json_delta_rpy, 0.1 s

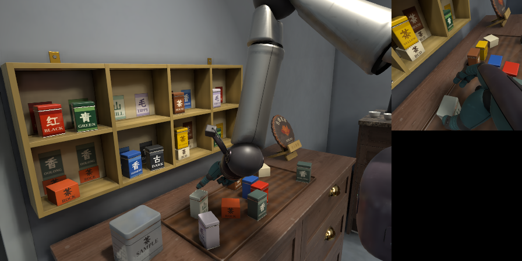R 551 -5 935, 71 17 -68, 23 -97 0, 64, tips 15 7 124, 24 86 125, 6 86 125, -10 41 66, -21 39 59. Base. Camera 99 472 1241, 70 -68 -22, -70 -71 -4

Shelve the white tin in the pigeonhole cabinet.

{"arm": {"position": {"x": 1.2, "y": 1.0, "z": -2.4}, "grip": 0.67}}
